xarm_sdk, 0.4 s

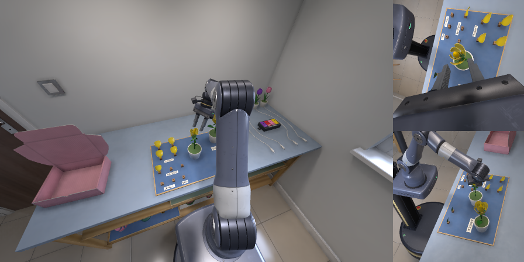R 523 -54 250, -27 44 -86, 88 48 -3, 42. Base. Camera 19 127 751, 67 -23 -71, -32 -95 0
arm.set_servo_cartesian([523.3, -54.3, 250.0, -178.2, -30.8, 117.8])
arm.set_gripper_position(324)
base.move(0.0, 0.0, 0.0)

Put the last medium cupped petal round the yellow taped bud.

arm.set_servo_cartesian([527.2, -9.5, 283.2, -168.5, -23.0, 94.5])
arm.set_gripper_position(350)
